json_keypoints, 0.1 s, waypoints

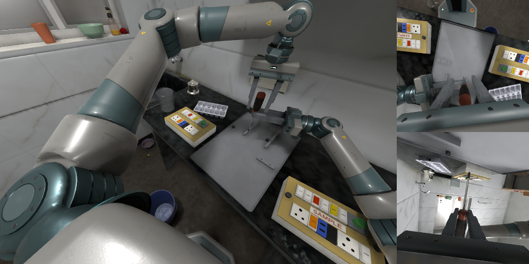R 653 93 1037, -17 99 0, -99 -17 -1, 27. L 611 89 1094, -1 0 -100, -17 99 0, 54. Base. Camera 124 45 1388, 59 39 -71, 55 -84 0
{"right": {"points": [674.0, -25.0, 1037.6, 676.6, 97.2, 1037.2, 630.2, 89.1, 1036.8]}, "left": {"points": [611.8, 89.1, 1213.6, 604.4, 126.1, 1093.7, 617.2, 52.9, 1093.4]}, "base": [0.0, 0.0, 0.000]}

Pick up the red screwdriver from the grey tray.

{"right": {"points": [671.8, -22.8, 1033.8, 661.1, 97.1, 1033.0, 641.4, 93.7, 1033.0]}, "left": {"points": [651.4, 95.8, 1212.7, 645.0, 132.5, 1092.8, 657.4, 59.2, 1092.7]}}
